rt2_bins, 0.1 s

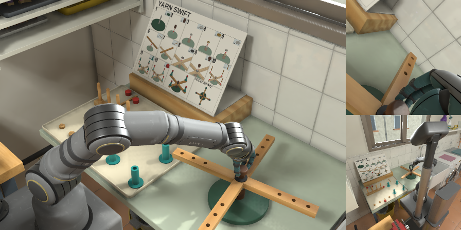R 489 -246 135, -1 0 -100, 99 11 -1, 26, tips 11 19 104, 19 57 105, 3 58 105. Base. Camera -266 -717 991, 57 55 -61, 70 -72 0

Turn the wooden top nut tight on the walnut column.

0 128 128 128 127 128 99 218 128 128 128 128 128 128 128 128 128 128 128 128
